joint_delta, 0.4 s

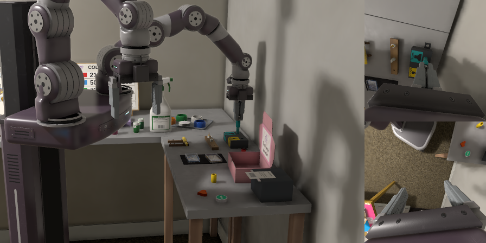R joints 19 -7 10 123 0 54 31, 309 -274 1006, -1 0 -100, 77 64 0, 94. L joints 38 53 7 74 0 47 -104, 454 498 805, -1 0 -100, 91 41 -1, 8. Torso joints 624. Base. Camera 692 -1314 1288, -24 93 -27, 97 25 1

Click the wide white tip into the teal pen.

L500502500499500501499526 B500500500
